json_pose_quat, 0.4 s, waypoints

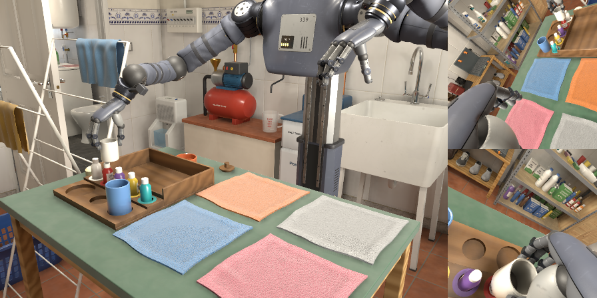R 617 -344 160, 0 0 -100, 96 -28 0, 47, tips 15 15 124, 22 77 125, 4 77 126, -13 71 122, -28 72 110. L 380 280 382, 0 0 -100, -77 64 0, 96, tips 15 12 123, 21 -106 124, 4 -106 125, -13 -107 122, -28 -104 102. Base. Camera 1237 634 507, -73 -61 -32, -64 77 -1
{"right": {"position": [0.617, -0.344, 0.160], "rotation": [0.000, 0.801, 0.599, -0.002], "gripper": 0.047, "thumb": [0.015, 0.015, 0.124], "index": [0.022, 0.077, 0.125], "middle": [0.004, 0.077, 0.126], "ring": [-0.013, 0.071, 0.122], "little": [-0.028, 0.072, 0.110]}, "left": {"position": [0.380, 0.280, 0.382], "rotation": [0.002, -0.423, 0.906, 0.001], "gripper": 0.096, "thumb": [0.015, 0.012, 0.123], "index": [0.021, -0.106, 0.124], "middle": [0.004, -0.106, 0.125], "ring": [-0.013, -0.107, 0.122], "little": [-0.028, -0.104, 0.102]}, "base": [0.000, 0.000, 0.000]}

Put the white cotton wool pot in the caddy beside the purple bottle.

{"right": {"position": [0.688, -0.294, 0.145], "rotation": [-0.001, 0.797, 0.604, 0.001], "gripper": 0.032, "thumb": [0.016, 0.027, 0.122], "index": [0.021, 0.071, 0.124], "middle": [0.004, 0.073, 0.125], "little": [-0.028, 0.073, 0.110]}, "left": {"position": [0.380, 0.281, 0.382], "rotation": [0.001, -0.422, 0.906, 0.001]}}
